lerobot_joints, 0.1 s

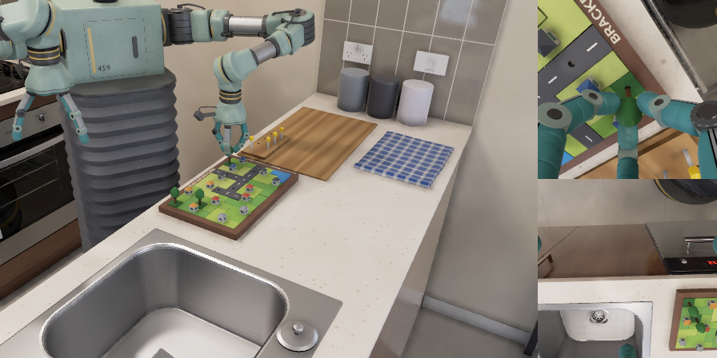R joints 100 48 -78 116 -123 131 113, 424 -223 233, 0 0 -100, 0 100 0, 142, tips 0 -82 147, 71 41 147, -71 41 147. L joints 100 50 -111 130 -120 91 -104, 376 222 69, -2 0 -100, -91 -42 2, 17, tips 0 18 146, 13 -7 146, -15 -8 146. Torso joints 420. Base. Camera 1512 -333 694, -74 45 -49, 50 87 5
{"right_j1.pos": 100.1, "right_j2.pos": 47.6, "right_j3.pos": -78.5, "right_j4.pos": 115.8, "right_j5.pos": -122.8, "right_j6.pos": 130.8, "right_j7.pos": 113.1, "right_grip.pos": 100, "right_thumb_x.pos": 0.0, "right_thumb_y.pos": -81.8, "right_thumb_z.pos": 146.7, "right_index_x.pos": 70.7, "right_index_y.pos": 40.8, "right_index_z.pos": 146.7, "right_middle_x.pos": -70.7, "right_middle_y.pos": 40.8, "right_middle_z.pos": 146.7, "left_j1.pos": 99.7, "left_j2.pos": 50.4, "left_j3.pos": -110.6, "left_j4.pos": 129.6, "left_j5.pos": -119.7, "left_j6.pos": 90.9, "left_j7.pos": -103.8, "left_grip.pos": 12, "left_thumb_x.pos": 0.0, "left_thumb_y.pos": 17.5, "left_thumb_z.pos": 145.7, "left_index_x.pos": 13.4, "left_index_y.pos": -7.4, "left_index_z.pos": 146.1, "left_middle_x.pos": -15.0, "left_middle_y.pos": -8.1, "left_middle_z.pos": 145.7, "t1.pos": 419.8, "forward.pos": 0.0, "left.pos": 0.0, "turn_left.pos": 0.0}

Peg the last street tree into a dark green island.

{"right_j1.pos": 100.1, "right_j2.pos": 47.6, "right_j3.pos": -78.4, "right_j4.pos": 115.8, "right_j5.pos": -122.8, "right_j6.pos": 130.8, "right_j7.pos": 113.1, "right_grip.pos": 100, "right_thumb_x.pos": 0.0, "right_thumb_y.pos": -81.8, "right_thumb_z.pos": 146.7, "right_index_x.pos": 70.7, "right_index_y.pos": 40.8, "right_index_z.pos": 146.8, "right_middle_x.pos": -70.7, "right_middle_y.pos": 40.8, "right_middle_z.pos": 146.8, "left_j1.pos": 99.3, "left_j2.pos": 50.8, "left_j3.pos": -110.6, "left_j4.pos": 129.7, "left_j5.pos": -119.8, "left_j6.pos": 90.3, "left_j7.pos": -103.9, "left_grip.pos": 2, "left_thumb_x.pos": 0.0, "left_thumb_y.pos": 12.9, "left_thumb_z.pos": 143.6, "left_index_x.pos": 5.7, "left_index_y.pos": -3.7, "left_index_z.pos": 142.3, "left_middle_x.pos": -8.8, "left_middle_y.pos": -4.4, "left_middle_z.pos": 142.6, "t1.pos": 419.8, "forward.pos": 0.0, "left.pos": 0.1, "turn_left.pos": 0.0}
